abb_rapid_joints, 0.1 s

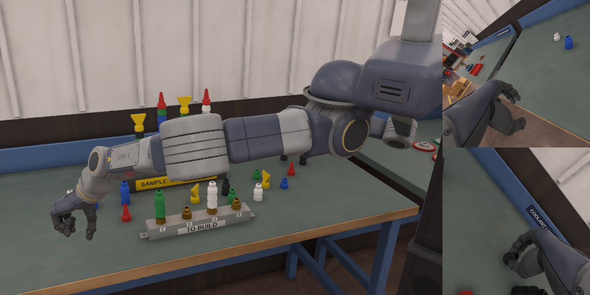R joints 68 48 -83 76 23 -50 29, 569 -408 897, 5 -12 -99, 97 -24 8, 12, tips 14 32 124, 24 58 126, 6 59 126, -10 42 56, -22 42 51. L joints 72 93 -116 75 74 -34 41, 540 511 993, 0 0 -100, -92 -40 0, 38, tips 14 -21 124, 24 -73 125, 6 -74 125, -10 -41 66, -21 -39 60. Torso joints 685. Base. Camera -221 866 1555, 61 -68 -40, -74 -67 2
T_ROB_R: MoveAbsJ [67.8,47.8,-82.6,76.3,22.7,-50.3,29.3], vmax, fine, tool0;
T_ROB_R: g_MoveTo 12.0;
T_ROB_R: Set_thumb [14.2,31.7,124.2];
T_ROB_R: Set_index [24.0,58.5,125.6];
T_ROB_R: Set_middle [5.7,59.0,125.5];
T_ROB_R: Set_ring [-10.0,42.1,56.1];
T_ROB_R: Set_little [-21.9,42.1,50.7];
T_ROB_L: MoveAbsJ [72.2,92.5,-116.0,75.2,73.7,-33.6,41.4], vmax, fine, tool0;
T_ROB_L: g_MoveTo 37.8;
T_ROB_L: Set_thumb [14.5,-20.6,124.1];
T_ROB_L: Set_index [23.8,-73.4,125.0];
T_ROB_L: Set_middle [6.4,-73.5,125.1];
T_ROB_L: Set_ring [-9.8,-40.7,66.2];
T_ROB_L: Set_little [-21.4,-38.6,59.9];
Set_torso [685.0];
Set_base [0.0,0.0,0.0];

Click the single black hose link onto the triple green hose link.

T_ROB_R: MoveAbsJ [66.7,48.1,-82.2,82.3,22.5,-55.5,30.0], vmax, fine, tool0;
T_ROB_R: g_MoveTo 0.0;
T_ROB_R: Set_thumb [16.8,51.3,117.6];
T_ROB_R: Set_index [21.9,48.2,121.8];
T_ROB_R: Set_middle [5.2,48.8,121.4];
T_ROB_R: Set_ring [-10.2,42.3,56.0];
T_ROB_R: Set_little [-21.4,41.7,50.9];
T_ROB_L: MoveAbsJ [72.2,92.5,-116.0,75.1,73.7,-33.6,41.3], vmax, fine, tool0;
T_ROB_L: g_MoveTo 38.0;
T_ROB_L: Set_thumb [14.6,-20.3,124.0];
T_ROB_L: Set_index [23.8,-73.3,125.1];
T_ROB_L: Set_middle [6.4,-73.8,125.0];
T_ROB_L: Set_little [-21.0,-39.1,59.5];
